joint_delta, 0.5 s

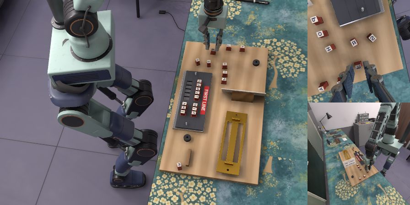R joints -7 33 0 116 0 32 -65, 462 52 74, 0 0 -100, -95 30 0, 24. Torso joints 324. Camera 319 -952 1270, -6 54 -84, 99 -5 -11

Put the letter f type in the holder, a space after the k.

R500508503495503494502500
